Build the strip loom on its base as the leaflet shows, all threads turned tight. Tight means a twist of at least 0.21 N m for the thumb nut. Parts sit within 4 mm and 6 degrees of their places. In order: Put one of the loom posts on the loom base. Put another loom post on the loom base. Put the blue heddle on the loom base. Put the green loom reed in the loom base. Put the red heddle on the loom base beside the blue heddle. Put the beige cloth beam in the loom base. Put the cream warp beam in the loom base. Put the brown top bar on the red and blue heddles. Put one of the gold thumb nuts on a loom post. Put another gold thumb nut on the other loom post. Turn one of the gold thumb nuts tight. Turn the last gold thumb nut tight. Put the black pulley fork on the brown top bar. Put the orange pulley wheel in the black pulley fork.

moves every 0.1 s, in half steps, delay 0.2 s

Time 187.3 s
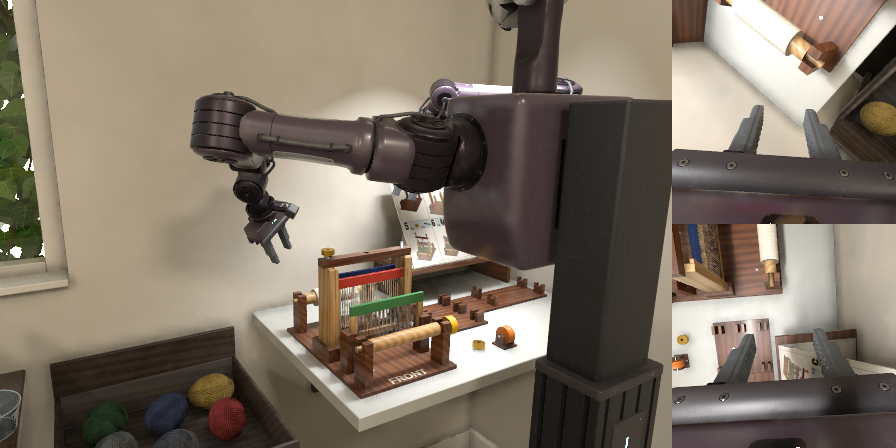C512 R545553581466594491451491587060e640489566 L461587542522585548453552429042e458506436

L419570480508482508500
L419568476507484509500
L420566474507486509500e498534504
L419564469505486509500
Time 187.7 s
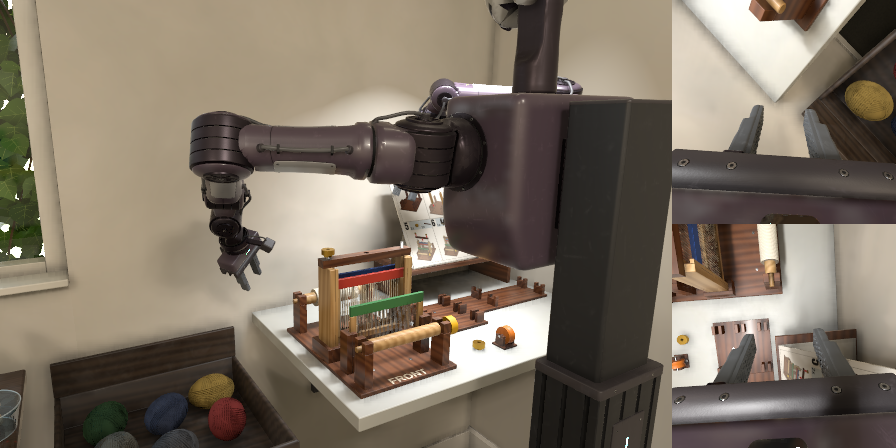C512 R545553581466594491451491587060e640489566 L442603538510582556459555427042e458512434

L423564467504486511500
L434552471504488511500
L449536476503492508500
L474518484
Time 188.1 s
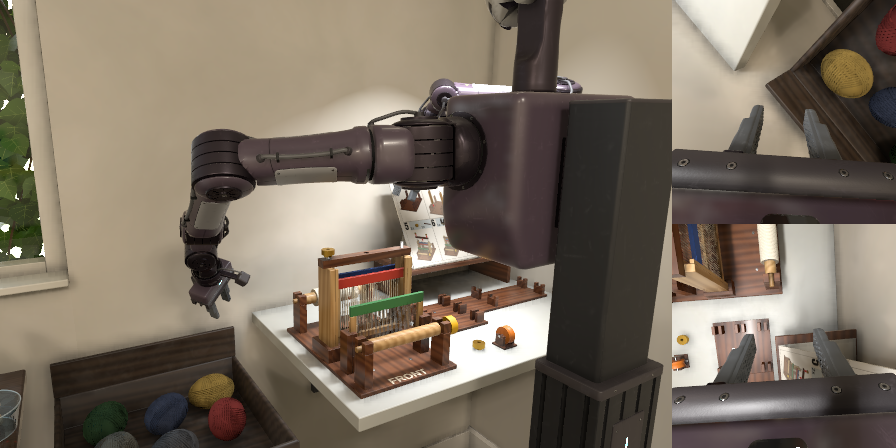C512 R545553581467594491451491587060e640489567 L425617532499581559463554425042e458519435

hold
hold
hold
hold
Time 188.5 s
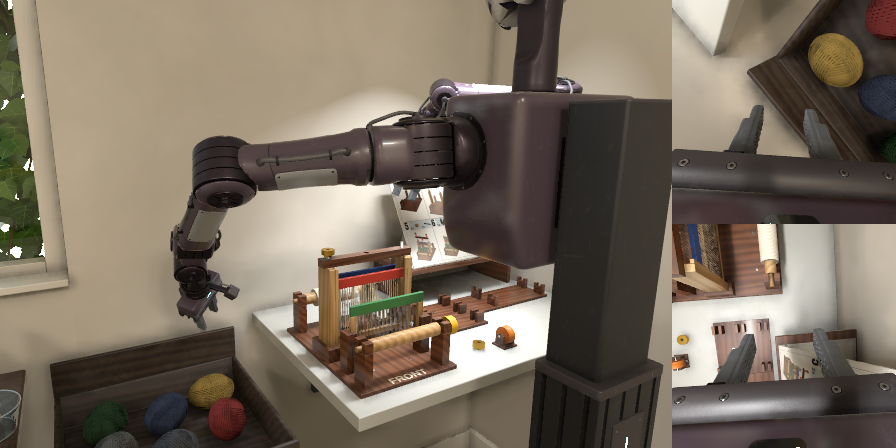C512 R545553581466594491451491587060e640489567 L421619530497580559463554425042e458520435

hold
B497501500
B487506500
B473512500
B461517500
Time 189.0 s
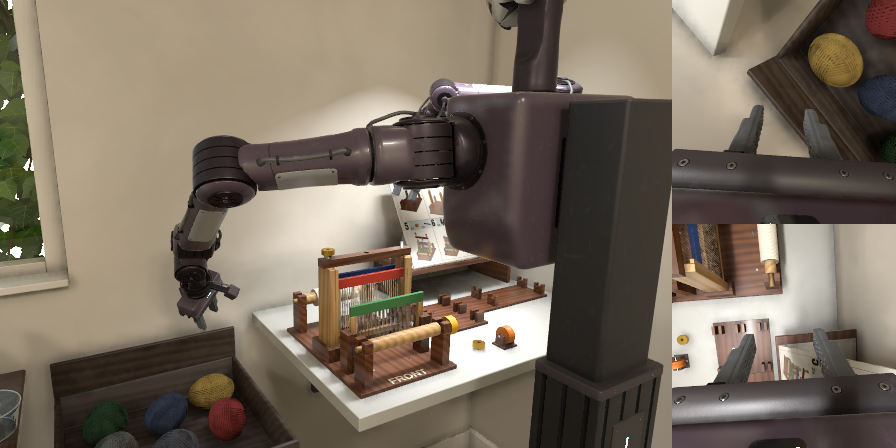C512 R545553581467594490451491587060e640488564 L421620529497581559463554424042e458520432

B453520500
B449522500
B450522500
B455520500
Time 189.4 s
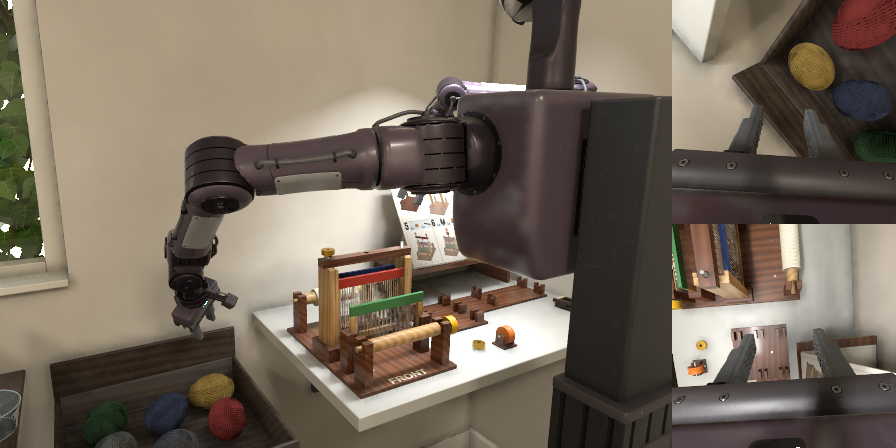C512 R547553560466594491451491587060e643488543 L423619509497580559463554425042e461520410

B465515500
B477510499
B491504500
hold
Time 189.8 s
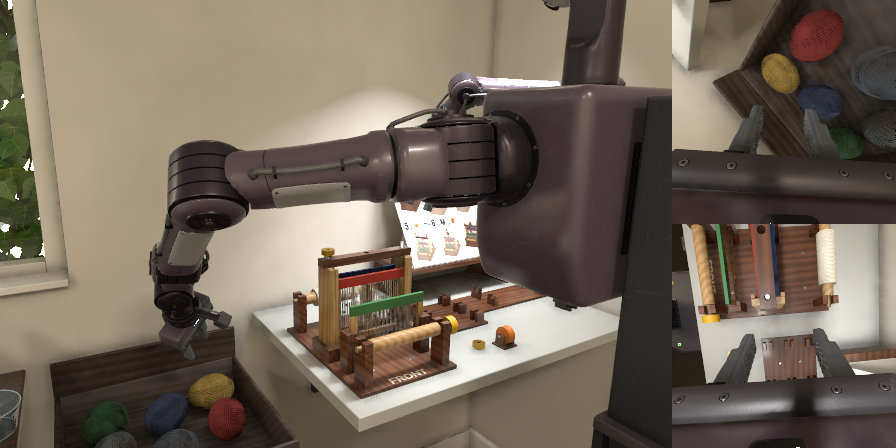C512 R549553539466594491451491587060e644489525 L425619488497580560463555425042e463520394

hold
hold
L501494492
hold
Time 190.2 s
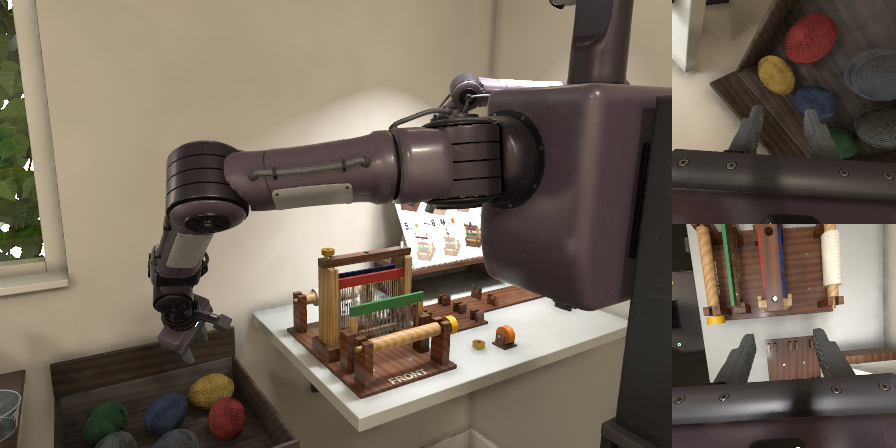C512 R549554541467594490451492587060e644489525 L425620489497581559463554424042e463520394

hold
hold
hold
hold
